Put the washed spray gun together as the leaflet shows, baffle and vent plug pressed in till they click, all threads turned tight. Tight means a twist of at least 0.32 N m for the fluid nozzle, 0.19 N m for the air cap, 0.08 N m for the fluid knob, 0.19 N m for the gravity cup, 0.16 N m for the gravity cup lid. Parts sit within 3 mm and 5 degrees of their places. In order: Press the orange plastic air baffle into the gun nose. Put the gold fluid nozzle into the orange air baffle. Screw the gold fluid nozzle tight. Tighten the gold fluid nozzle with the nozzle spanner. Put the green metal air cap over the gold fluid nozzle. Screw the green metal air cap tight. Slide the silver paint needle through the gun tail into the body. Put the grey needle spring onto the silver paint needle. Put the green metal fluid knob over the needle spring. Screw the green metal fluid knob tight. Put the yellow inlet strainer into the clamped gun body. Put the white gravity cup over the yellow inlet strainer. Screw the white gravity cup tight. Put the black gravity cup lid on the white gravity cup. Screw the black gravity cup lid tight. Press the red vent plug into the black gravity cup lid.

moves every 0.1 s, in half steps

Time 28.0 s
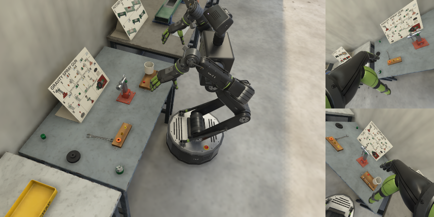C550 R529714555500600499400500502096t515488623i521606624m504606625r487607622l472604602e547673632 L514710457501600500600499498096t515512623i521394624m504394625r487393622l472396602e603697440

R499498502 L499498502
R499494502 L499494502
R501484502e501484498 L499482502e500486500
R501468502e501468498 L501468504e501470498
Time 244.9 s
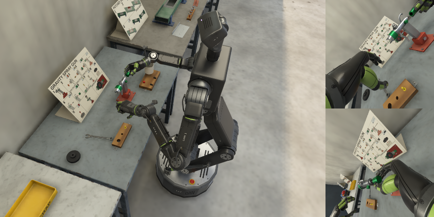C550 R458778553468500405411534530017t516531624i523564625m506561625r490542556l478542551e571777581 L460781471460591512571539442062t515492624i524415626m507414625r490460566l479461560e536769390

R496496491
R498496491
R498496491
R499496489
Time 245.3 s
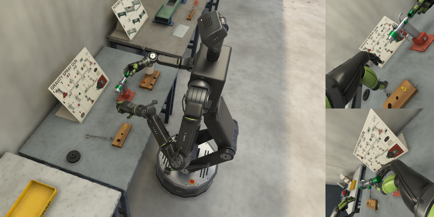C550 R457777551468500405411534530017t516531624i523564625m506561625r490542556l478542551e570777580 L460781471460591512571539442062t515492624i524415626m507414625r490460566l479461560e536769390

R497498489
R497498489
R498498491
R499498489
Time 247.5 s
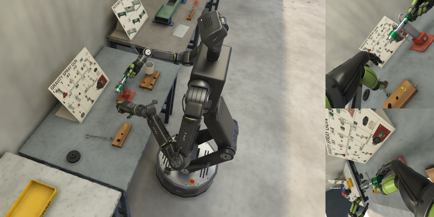C550 R455777546468500405450585517017t515530624i523563625m506561624r490542556l478542551e562770587 L460781471460591512571539442062t515492624i524415626m507414625r490460566l479461560e536769390

R500498500470500408500
R500498500472500409500
R500498500482500434500
R502498501491500472500
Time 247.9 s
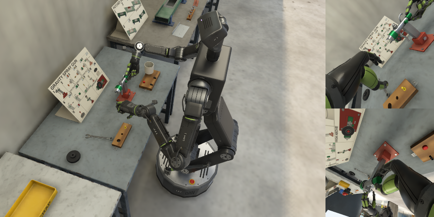C550 R455777546468501405501600500017t514530624i523562625m506561624r490542556l478542551e548762589 L460781471460591512571539442062t515492624i524415626m507414625r490460566l479461560e536769390

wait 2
Rt502513497i499495498m500495498
Rt500503500i500499500m500499500
Rt500498500i500501500m500502500
Rt500497500i500503500m500504500
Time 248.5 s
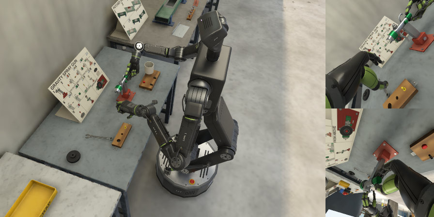C550 R455777546468500405502600500019t514528624i523563625m506562625r490542556l478542551e547762589 L460781471460591512571539442062t515492624i524415626m507414625r490460566l479461560e536769390

Rt500496500i500504500m500504500
Rt500497500m500503500
Rt500499500m500504500r500499502l500499501
Rt501499500i500501500r500497503l501498505
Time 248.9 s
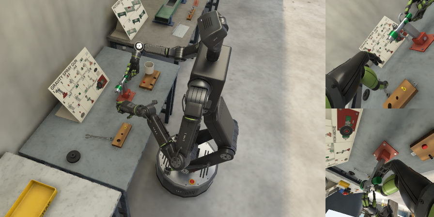C550 R455777546468500405502600500028t514525624i523567625m506567625r490542557l478541552e547762589 L460781471460591512571539442062t515492624i524415626m507414625r490460566l479461560e536769390

R501498498501500504500t501497500i500505500m500506500r500498506l500499503
R501500498505500518500l501498503
R498506501510500530500r500500503l501498503
R483518508511500534500r500500502
